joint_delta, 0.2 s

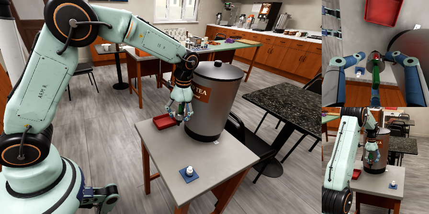R joints -3 17 89 -1 62 17, 501 25 956, 1 0 -100, 97 -24 1, 55, tips 0 -35 147, 31 17 147, -31 17 147. Torso joints 174. Camera 211 -436 1365, 32 76 -57, 93 -37 3

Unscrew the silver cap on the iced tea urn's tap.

R500500500500500500490t500505500i495498500m504498500
